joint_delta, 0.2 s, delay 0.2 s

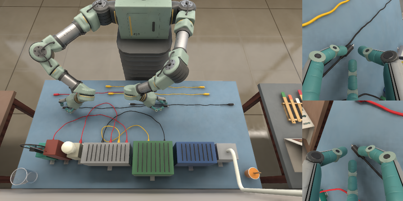R joints 87 51 -123 107 98 -126 20, 430 -479 37, 0 -76 -66, 0 66 -76, 23, tips 0 -20 146, 17 10 147, -17 9 146. L joints 92 -7 -131 89 139 -121 46, 416 112 38, -1 76 -65, -1 65 76, 24, tips 0 20 147, 17 -10 147, -17 -10 147. Torso joints 379. Base. Camera 861 31 1007, -44 1 -90, 0 100 1

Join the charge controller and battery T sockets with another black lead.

R469491496473467513498500t500500500i500500499m499500501 L460509509491484450527499t500500499i500500500m499500500 B500500500
